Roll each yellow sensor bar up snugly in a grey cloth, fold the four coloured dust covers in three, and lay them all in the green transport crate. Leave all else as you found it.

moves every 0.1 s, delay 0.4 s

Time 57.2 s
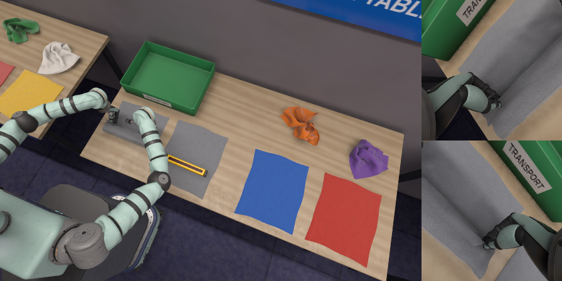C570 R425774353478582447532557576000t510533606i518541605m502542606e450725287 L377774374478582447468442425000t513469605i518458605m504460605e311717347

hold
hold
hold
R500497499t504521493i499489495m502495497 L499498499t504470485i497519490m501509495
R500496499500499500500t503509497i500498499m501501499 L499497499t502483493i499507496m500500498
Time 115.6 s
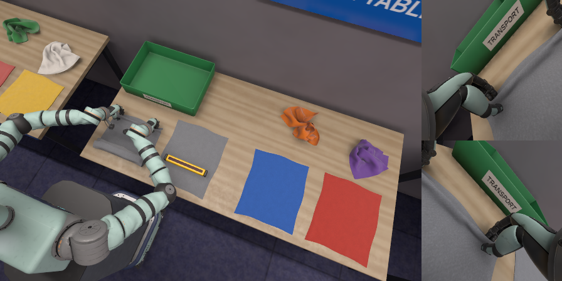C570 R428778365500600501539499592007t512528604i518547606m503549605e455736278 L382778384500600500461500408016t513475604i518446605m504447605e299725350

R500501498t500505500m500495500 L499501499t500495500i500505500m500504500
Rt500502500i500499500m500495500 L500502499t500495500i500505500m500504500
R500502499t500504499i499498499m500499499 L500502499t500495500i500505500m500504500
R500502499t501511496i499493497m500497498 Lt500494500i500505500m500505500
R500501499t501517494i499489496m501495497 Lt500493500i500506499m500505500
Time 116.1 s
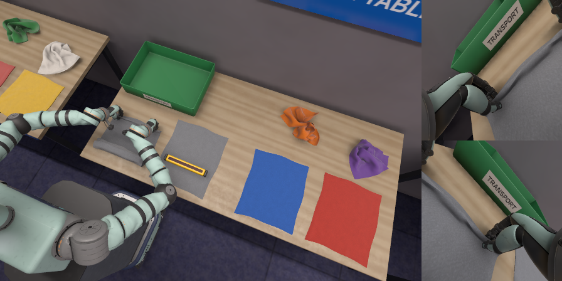C570 R427777365500600501539499592000t513532605i518544606m503543606e455736277 L381778384500600500461500408005t513470605i518452605m504453605e298725349

Rt502520492i498486494m501493497 L499503499500500500500t500498499i500503499m500505500
Lt501493498i500505499m500502499
Lt501484495i499510496m500506497
Ri494490495 Lt502478493i498514495m500507497
Lt502476492i498515494m501508497
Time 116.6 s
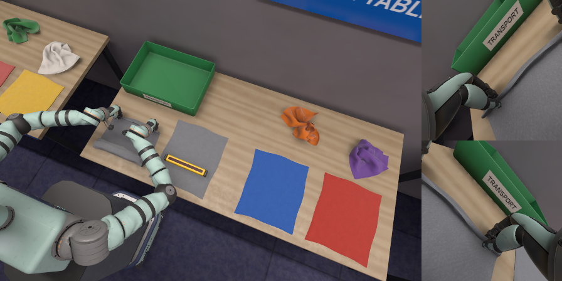C570 R427777365500600500539500592000t513533605i519543606m504542605e455736277 L381777384500600501461501408000t512468606i518456606m504457606e298725349

Lm501508496
L499503500
R501499503 L501501503t503476491
R504496508 L503499508
R507493515 L506496515i498515494m501508496
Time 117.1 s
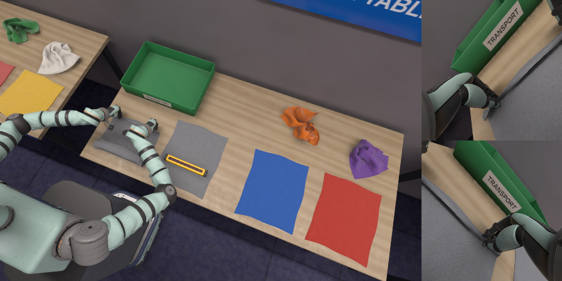C570 R427778365500600500539500592000t513534605i523541605m504541605e455736277 L381777383500600501461501408000t512467606i517456606m504458606e298725349

R508491520500499500500 L507493520499500500500
R508491520 L507491521
R508490518 L507490518t503476491
R505485510 L504484510
R501478502 L500478502
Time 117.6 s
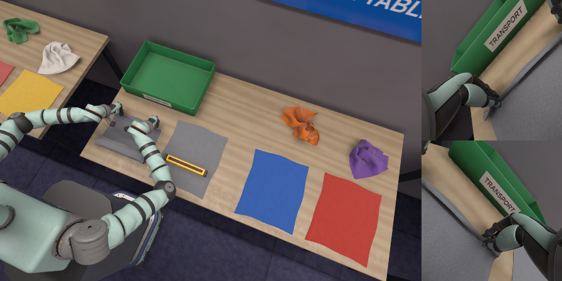C570 R430776371500600500538500592000t513534605i523542605m504541605e454734282 L384777390500600499461499408000t512467606i517457606m504458606e302723350

R498476494 L498476494
R495478489 L495478489
R494480484 L493480485
R493482481 L492482482e489493503
R492484480e507498495 L492484480e490493502
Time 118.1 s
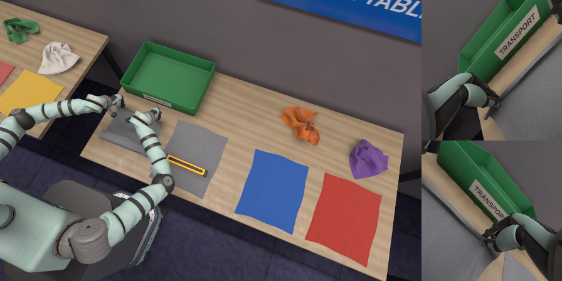C570 R432767375500600500538500593000t513534605i523542605m504541605e454729285 L386768394500600500461500408000t512467606i517457606m504458606e304719352

R493485481 L492485480
R492486480 L492486480
R491487479 L491488479
R491488479 L491488479
R491489478 L491489478
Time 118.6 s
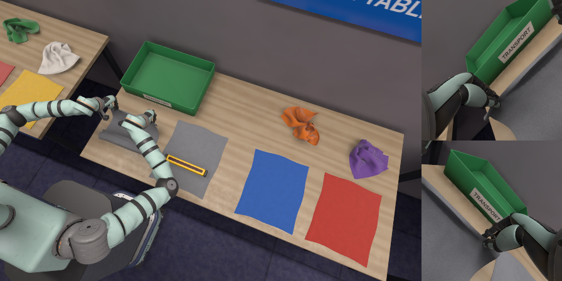C570 R428758366500600501538499593000t513534605i523542605m504541605e458729281 L382758385500600500461500408000t511467606i517457606m504458606e298716354

R491492478 L491492478
R491494477 L491494477
R491496477 L490495477
R491497477 L490496477
R490497477 L491497477
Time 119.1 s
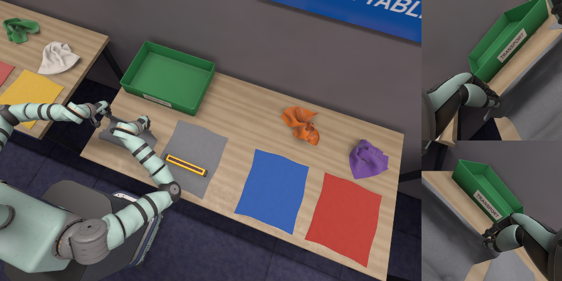C570 R424753356500600501538499593000t513534605i523542605m504541605e460730278 L377753375500600500461500408000t511467606i517457606m504458606e293714354

R490497477 L490498477
R491498477 L490498477
R491498477 L491498477
R491501478 L491501478
R492504478 L491504479
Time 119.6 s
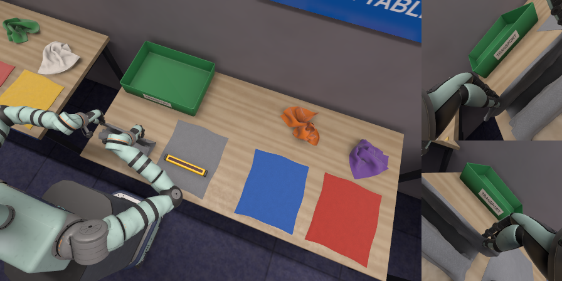C570 R418751343500600501538500593000t513534605i523542605m504541605e461733273 L372752361500600500461500408000t511467606i517457606m504458606e289714353

R492508479 L491508479
R492510480 L492511479
R493510483 L493510483
R495507488 L495507488
R497504493 L497504494
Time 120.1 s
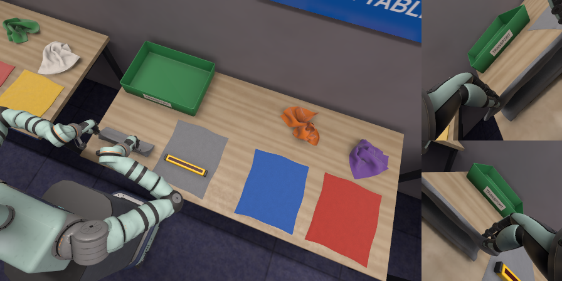C570 R413753331500600500538500592000t513534605i523542605m504541605e461736268 L367754350500600500461500408000t511467606i517457606m504458606e287716352

hold
hold
L500498499
hold
R499500497 L498500496
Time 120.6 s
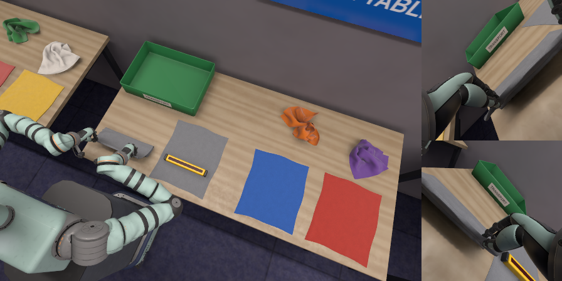C570 R411757325500600500538500593000t513534605i523542605m504541605e461739265 L365758344500600500461500408000t511467606i517457606m504458606e286719350

R498502494 L497502494
R496504491 L496504491
R495506489500501500500 L496506489500499500500
R496507488 L496506488
R496508489 L496507489
R496509490 L496508489
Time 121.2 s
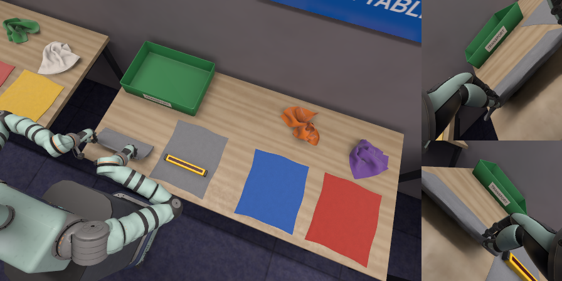C570 R410759324500600500538500593000t513534605i523542605m504541605e460740264 L364759342500600500461500408000t511467606i517457606m504458606e286721350

R496509490e501502494 L496509490
R496510490 L496509490
R496510491 L496510491
R497510491 L496511492
R497511492 L496511492e497505496
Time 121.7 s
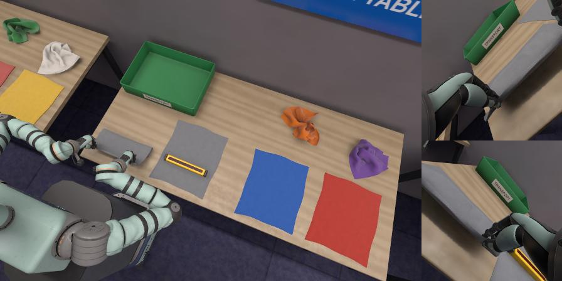C570 R408763319500600500539500592000t513534605i523542605m504541605e460743260 L362763337500600500462500407000t511467606i517457606m504458606e286724348

R498512494 L497511494e498504497
R498512496 L498512495e497504497
R499510497 L499510497
R499507497 L499507498
R499503498 L499504498
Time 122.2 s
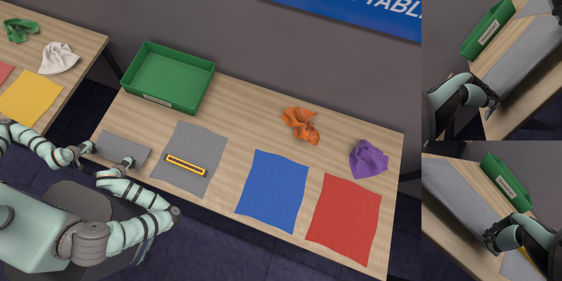C570 R406771314500600500539500592000t513534605i523542605m504541605e460745255 L360771333500600500462500407000t511467606i517457606m504458606e284729345

hold
R500499499
hold
hold
hold
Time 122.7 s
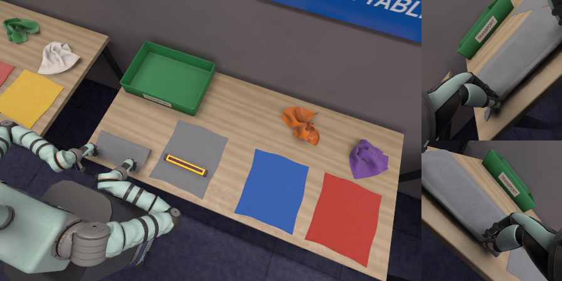C570 R406775313500600500539500592000t513534605i523542605m504541605e460745254 L360775332500600500462500407000t511467606i517457606m504458606e284731343

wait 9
Rt501518493i493490496m500495497 L499498498t503477492i500514494m500507496
R499498498t500508497i494497499m499502499 Lt502488496i501505498m499501498
R499498497t500495499i496507500m499510500 L499497498t502503498i502492500m499491499
R499498497t500489500i499509499m500511500 L499497498501501499500t502511499i502488501m499489500
R499498497t500488500i500513499m500513500 L499498497t501512498i501488499m500488499
R499498497t500491500m500508500 L498498497500500500500t500510499
Rt500496500i500505500m500504500 Lt500504500i500498499m500497500
hold
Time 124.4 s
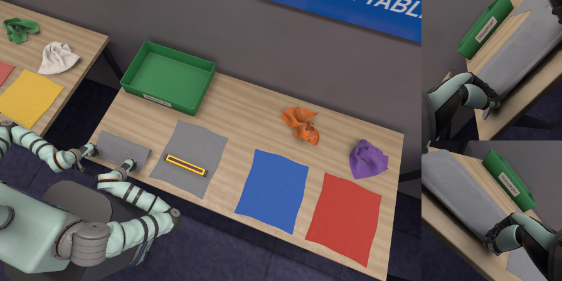C570 R406774313500600500539500592004t512531604i518547605m503548605e460745253 L360774331500600500461500408005t513468605i518451606m503451605e283731343

Ri500499500 Lt500499500i500501500
Lt500499500
R499498499t500497500i500503500m500503500 L500498499t500502500i500498500m500498500
R498495498t500492500i500509500m500509500 L500495498500500499500t500508500i500492500m500492499
R498491497500500501500t500486500i500514500m500514500 L500492498499500498500t500513500i500487500m500487499
R498487498501500502500 L500489498t500513500i500487500m500487500
R499486499501499502500e503497504 L501486499499500499500
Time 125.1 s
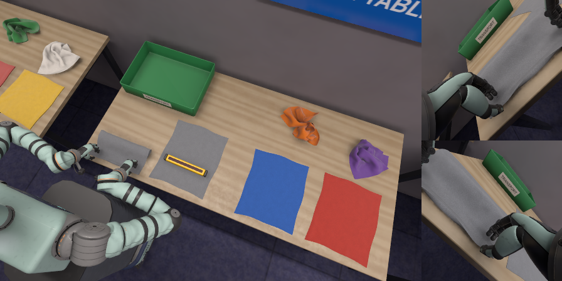C570 R406774312500600500539500592021t513522604i518556605m503556605e460745253 L359774331500600500461500408021t513477604i518444605m503444606e283731343

R501487503m500503500e503495507 L503487503
R504489508e502495508 L504489509i500499500m500499500
R506490513e503494509 L505490513
R506492515e504493511 L506492515
R505494516e504492511 L507494516
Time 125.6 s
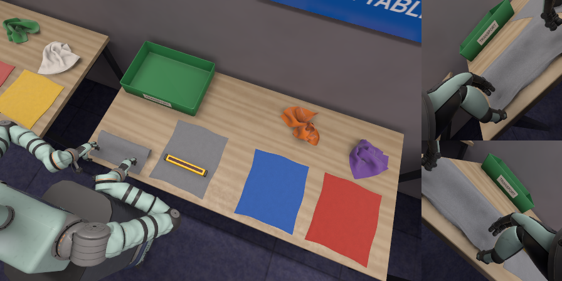C570 R405769312497600501538500593048t512509605i518570605m503570605e460745254 L360769331503600498461500408049t512491605i518430605m503430605e283729344

R505495516 L506496515
R504497515501501501500 L507497514501500499500
R502498514 L507498513500500498500
R502499514501500501500 L508498512
R503499515501500502500 L508498512500500498500
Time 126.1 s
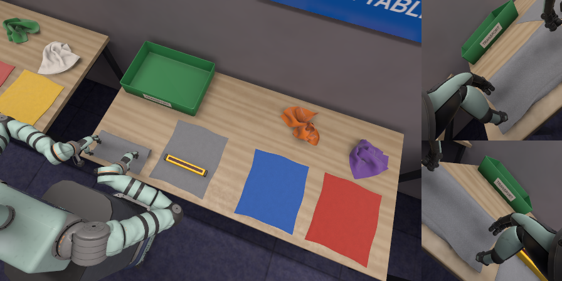C570 R408765320497600500538501592050t512508604i518570605m503571605e462741260 L363766339502600498462499408050t512492605i518429605m503429605e284724348

R503498515502500503500 L509499512499500497500
R502499515502500503500 L509499512499500496500e500495503
R501499516502500503500 L510499512499500496500
R501499515502500504500 L510499512499500496500
R501499512502500503500 L508499509499500496500
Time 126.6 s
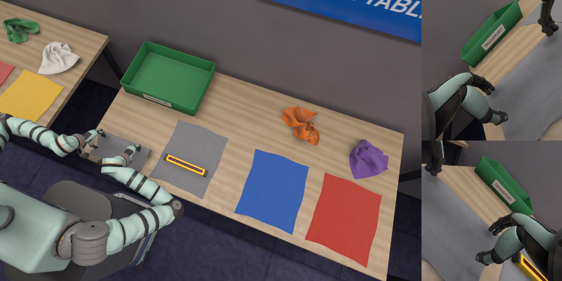C570 R410765328495600501539501592050t512508604i518570605m503571605e462740263 L367765345505600498461500408050t512492605i518429605m503429605e285723348

R501499508501500502500 L506499506
R500499504 L503499503500500499500
R500499500501500501500
R500498499
hold
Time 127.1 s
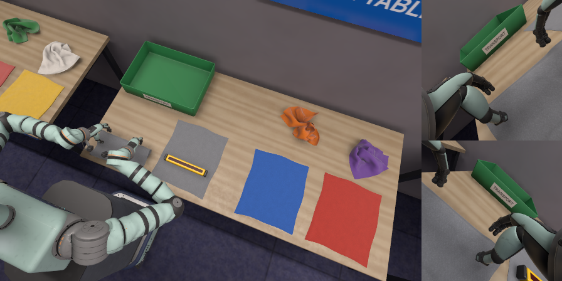C570 R411766337489599505539500592050t512508604i518570605m503571605e462738265 L373766353512599495462500408050t512492605i518429605m503429605e286722349

hold
hold
L500499498
hold
hold
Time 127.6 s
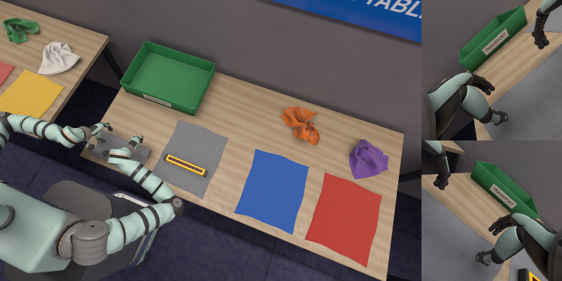C570 R411766338487599505539500592050t512508604i518570605m503571605e462738265 L374766353512599495461500408050t512492605i518429605m503429605e286722349

hold
R499501499 L499501499
R499504499 L499503500
R500506500 L500506500
R500508500 L500508500
R500509500 L500509500
R500509500 L500508500
R500509500 L500508500500500499500
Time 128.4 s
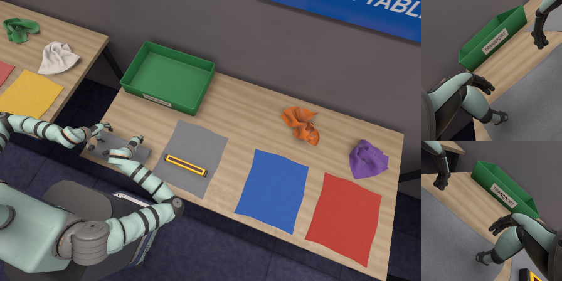C570 R411767338487599505539500592050t512508604i518570605m503571605e462739264 L374767353512599495462500408050t512492605i518429605m503429605e286723349

R500508500 L500509500
R500507500 L500507500
R500504499 L499504500
R500501499e502497501
hold
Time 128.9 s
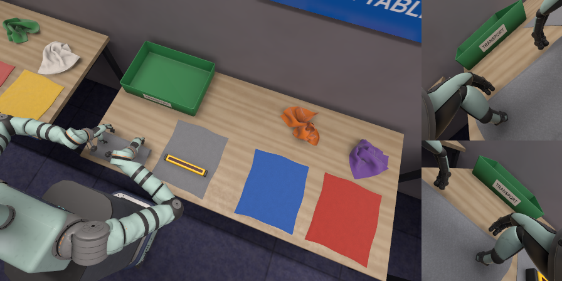C570 R411773338487599505539500592050t512508604i518570605m503571605e461740263 L374773354513599495462500408050t512492605i518429605m503429605e285726347

hold
hold
Rt500506500i500495500m500495500 Lt500495500i500505500m500505500
hold
Ri500495500m500495500 Lt500495500i500505500m500505500
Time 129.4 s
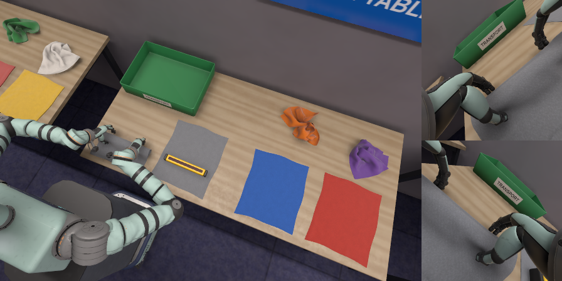C570 R411775338487599505539500592050t512508604i518570605m503571605e462740263 L374775354513599495461500408051t512492605i518429605m503429605e285726347

Rt500505500i500495500m500495500 Lt500495500i500505500m500505500
Rt500504500i500495500m500495500 Li500505500m500505500
Rt500504500i500495500m500495500 Lt500496500i500505500m500505500
Rt500504500i500496500m500495500 Lt500496500i500505500m500505500
Rt500505500i500495500m500495500 Lt500495500i500505500m500506500
Ri500495500m500495500 Li500505500m500506500
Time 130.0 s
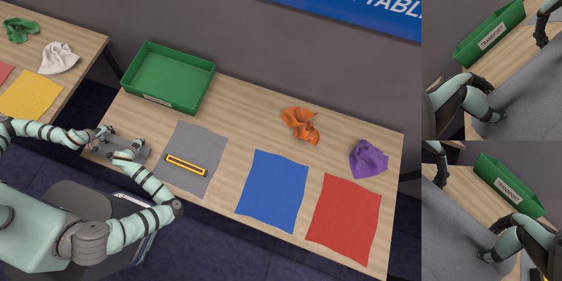C570 R411775338487599505539500592039t513513605i518565605m503565605e462740263 L374775354513599495462500408040t513488605i518435605m503435605e285726347

R499499499t500501500i500495500m500494500 L500499499t500499500i500506500m500506500
Ri500494500 Li500507500m500502499
Ri500493499m500493499 Li500507500m500502499
Ri500493499m500493499 Li500508499
Rt500503499i500492499m500493499 Lt501492499i500506498m500504499
Rt500502499m500495499 Lt501484497i499511496m500506498
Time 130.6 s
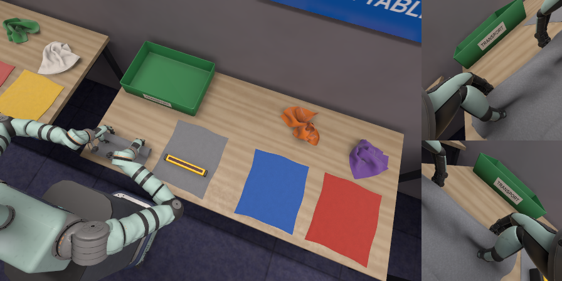C570 R411775338487599505539500592034t512513605i518560606m503560606e462740263 L374775354513599495462500408034t513487605i518441606m503441606e285726347

Rt501507499i500496499m500497499 Lt502477496i499515495m500508498
Rt501516498i499493497m501496498 Lt502476495m500508497
Rt501523497i499489496m501494497
Rt501525496i499487496m501493497
hold
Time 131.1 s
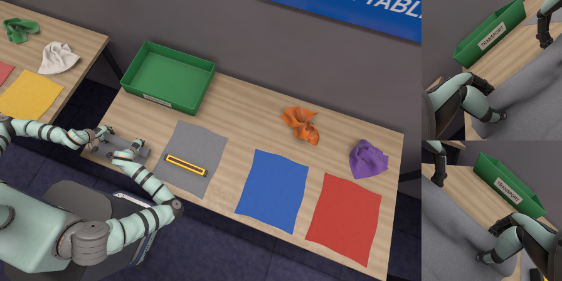C570 R411775338487599505539500592034t512508605i518555606m503554606e461740263 L374775354513599495462500408033t512489605i518444606m503443606e285726347

Rt502524496m500492497
Ri499486495
Li499515495
hold
R500497500 L500498500
R500491500 L500492500
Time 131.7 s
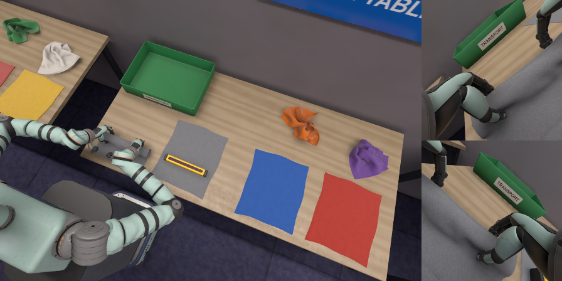C570 R411775338487599505539500592033t512509605i518555606m504555606e461740263 L374775354513599495461500408032t512488605i518444606m503443605e285726347

R501484500 L500485500
R501476501 L501478502
R502472504 L501473504e503483509
R504471509 L503471508
R505471512 L505472512
R506474515 L506474516
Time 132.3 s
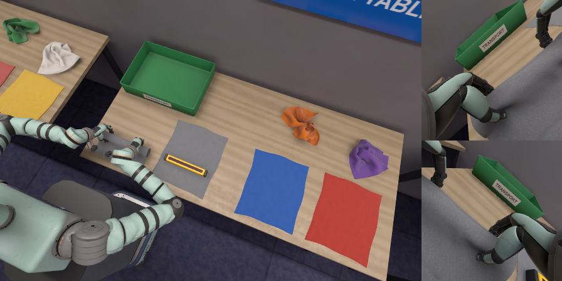C570 R411771339487599505539500592033t512509605i517555605m504555605e462739263 L374771354513599495461500408032t512488605i517444606m503443605e285725348

R507477517 L507477518
R508481518 L507481519500500500500
R509484520 L508485520
R509487522 L509487521
R510488524 L509488523
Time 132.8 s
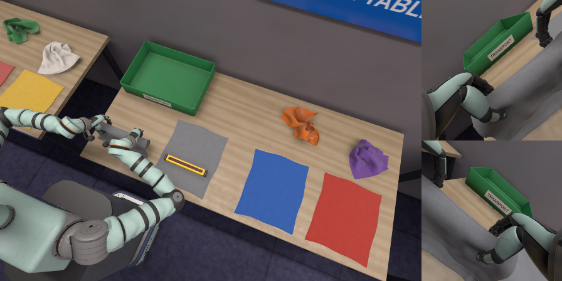C570 R415755347487599505539500592033t512509605i517555605m504555605e463732272 L378756362513599494461500408032t512488605i517444606m503443605e288714353

R510489525 L510489525
R510491526 L511491527
R511493526 L511493527
R511494526 L510494526
R511496525 L510495525501500500500
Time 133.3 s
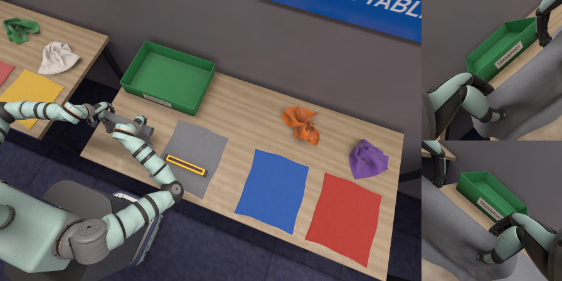C570 R420749358487599505539500592033t512509605i517555605m504555605e462727278 L382750373513599494461499408032t513488605i517444606m503443605e292711355

R510497525 L510496526
R511498525 L510498526
R511498525 L510498525
R511498525 L510498525
R510498524 L510498524
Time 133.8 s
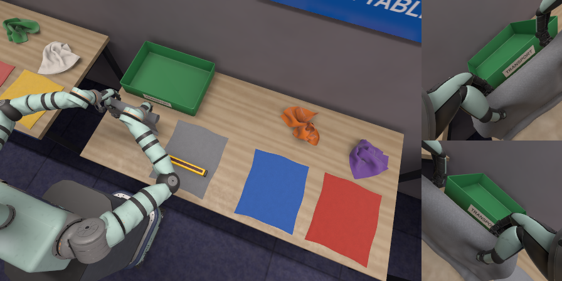C570 R426747375487599505539501592033t512509605i517555605m504555605e458721287 L389748390512599494461499408032t513488605i517444606m503443605e301708356

R507498519 L507497519
R505498512 L504497512
R502498504 L502497505
hold
hold
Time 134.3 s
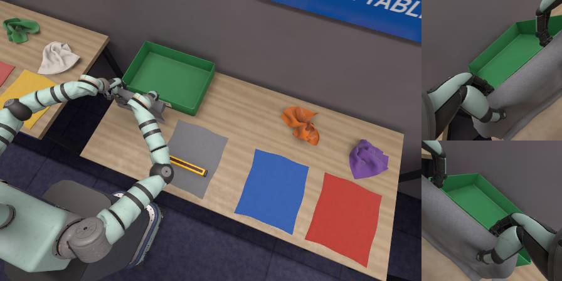C570 R432747388487599505538501592033t512509605i517555605m504555605e453717295 L395748404512599494461499408032t513488605i517444606m503443605e310707356

hold
hold
hold
hold
hold
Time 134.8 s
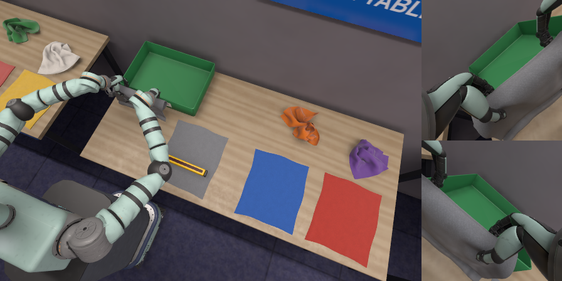C570 R433747390487599505539500592033t513509605i517555605m504555605e452716295 L396748405513599494461500408032t513488605i517444606m503443605e312707356

hold
hold
hold
hold
hold
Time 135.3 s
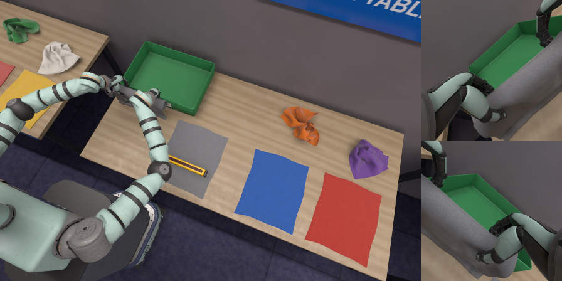C570 R433747390487599505539500592033t512509605i517555605m504555605e452716295 L396748405513599494461500408032t513488605i517444606m503443605e312707356

hold
hold
hold
hold
hold
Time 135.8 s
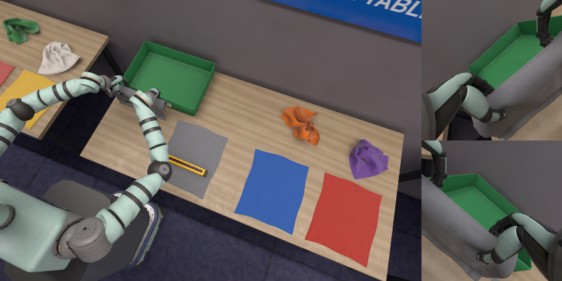C570 R433747390487599505539500592033t512509605i517555605m504555605e452716295 L396748405513599494461500408032t513488605i517444606m503443605e312707356

hold
hold
hold
hold
hold
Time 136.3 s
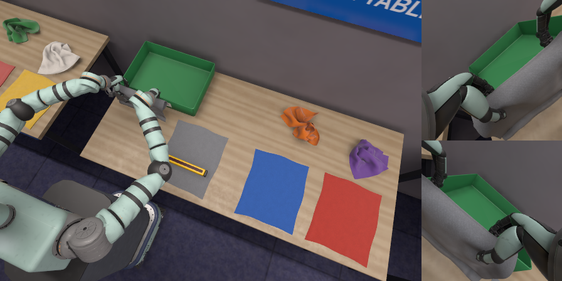C570 R433747390487599505539500592033t512509605i517555605m504555605e452716295 L396748405513599494461500408032t513488605i517444606m503443605e312707356

hold
hold
hold
hold
hold
R499498498
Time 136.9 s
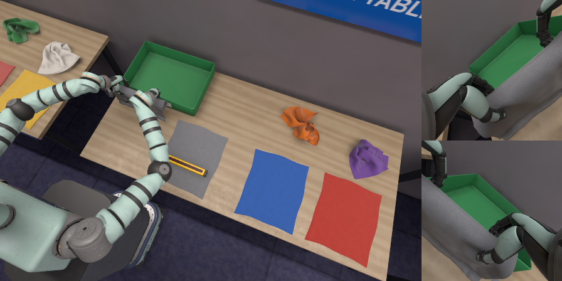C570 R433747390487599505539500592033t512509605i517555605m504555605e452716295 L396748405513599494461500408032t513488605i517444606m503443605e312707356

R499502498 L499502498
R500506498 L499506498
R500511498 L499511498
R499515497 L499514498
R499516497 L499515497
R499514496 L499514496
R497513494 L497513494
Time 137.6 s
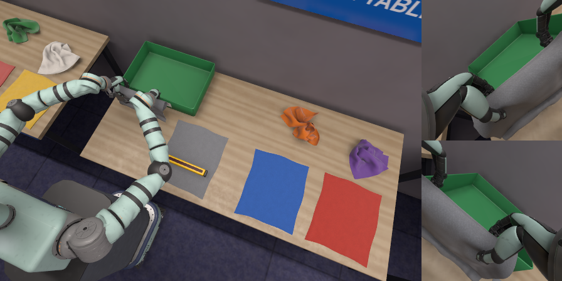C570 R433750390487599505539500592033t512509605i517555605m504555605e452718295 L396750405513599494461500408032t513488605i517444606m503443605e312708355

R496513491 L496513492
R495512489 L495512489e495506499
R495511487e504507493 L495511487e494505499
R495510486 L494511486
R495510486 L494509486
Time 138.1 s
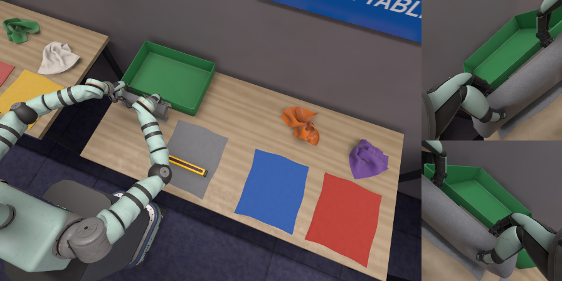C570 R432758388487599505539500592033t512509605i517555605m504555605e451722293 L395758404513599494461500408032t513488605i517444606m503443605e311712354

R494509486 L494509486
R493508485 L494508485
R493507484 L494507485
R494507484 L494507484
R494506484 L493506484
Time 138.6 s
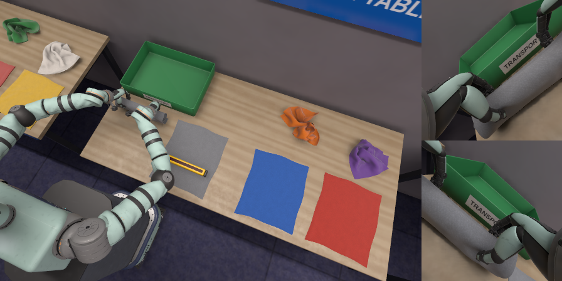C570 R429766381487599505539500592033t513509605i517555605m504555605e454728287 L392766397513599495461500408032t513488605i517444606m503443605e306717353

R493505484 L493505484
R493505484 L493505484
R493504484 L493504484
R494503483 L493503483
R494503483 L494502483
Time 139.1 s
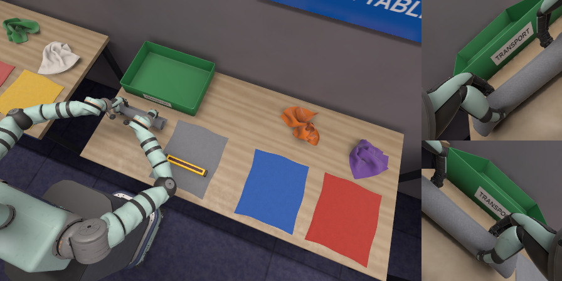C570 R426771373487599506539500592033t513509605i517555605m504555605e455733281 L389771389513599495461500408032t513488605i517444606m503443605e300721352

R495502486 L495502486
R496501490 L496501490
R497499495
L499499498
hold
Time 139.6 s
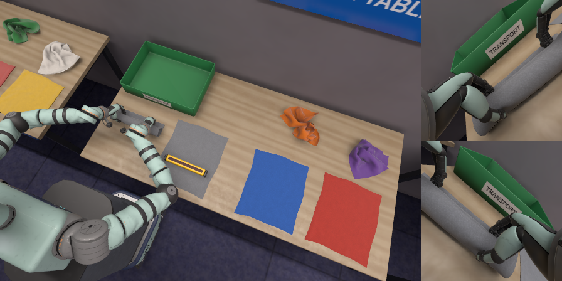C570 R422774365487599506539500592033t513509605i517555605m504555605e456737275 L385774380513599495461500408032t513488605i517444606m503443605e296724350

hold
Lt502478495
Rt501518498i500493498m500498499 Lt501484498i500508498m501503499
Rt500507500i501506500m500508500 L499500499t500495500i500495500m501494500
Rt500499500i501514500m500515500 Lt500503500i501486500m500487500
Rt500497500i500514500m500515500 L500499499t500505500i500486499m500487500
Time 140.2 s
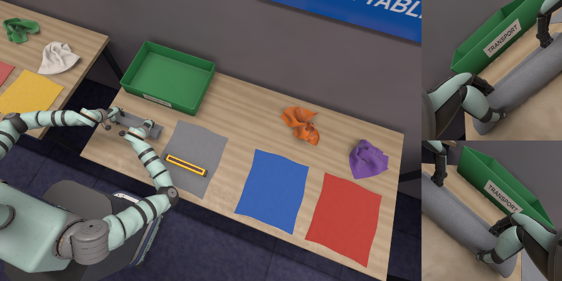C570 R422775363487599505539500592033t513509605i517555605m504555605e456737275 L385774379513599495461500408032t513488605i517444606m503443605e295724350

Rt500495499i500512499m500510499 Lt500507500i500488499
R500499499t500497500i500505500m500504500 Lt500504500i500495500m500497500
Ri500501500 Lt500501500i500499500
Rm500499500 Li500501500
Ri500499500m500499500
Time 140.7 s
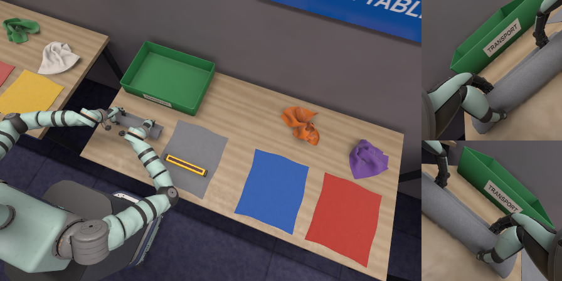C570 R421774363487599505539500592047t512510605i518568606m503569606e456737275 L384775379513599495461500408046t513490605i518431605m503431606e295725349

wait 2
R500495499499499499500 L499495499500500501500
R500492499499499498500 L499492499500500502500
R500488499497500498500 L499489499499499504500e505490505
R500486498495500498500 L499486499498499505500
R500487497495500499500 L498486498497500505500
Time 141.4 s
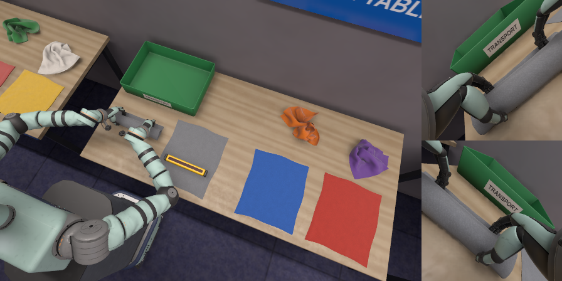C570 R422774363487599505538500592051t512507605i518571605m503571605e456737275 L384774379512599495461500408050t513492605i518429605m503429606e295725349

R499487497494500500500 L497487497496500505500
R498487495492500501500 L497488495494500504500
R497488493491500503500 L497488493492500504500
R496491491490500504500 L496491492491500504500
R496495490491500504500 L496494491491500503500
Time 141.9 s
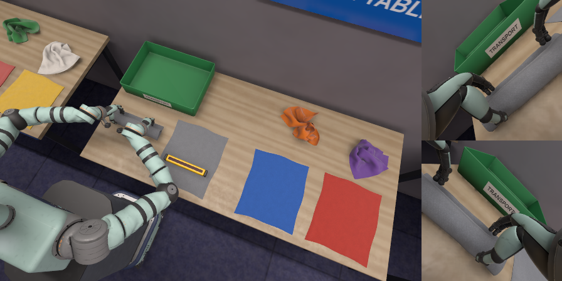C570 R422768362490599496538507592051t512508605i518571605m503571605e457733279 L383768378504599490462492408050t513492605i518429605m503429606e298719352

R497498492494500503500 L497498491493500503500
R498501494496500501500 L498501493496500502500
hold
hold
hold
